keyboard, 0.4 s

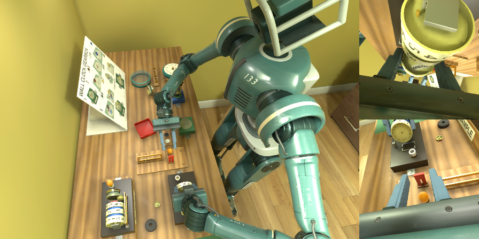R -24 819 494, 15 50 -85, -98 0 -17, 36. L 40 833 322, -12 72 68, -98 1 -18, 57. Base. Camera 912, 2 79 62, 100 -2 0

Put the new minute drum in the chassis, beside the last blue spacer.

R> d3 f3 s7 q1 L> x5
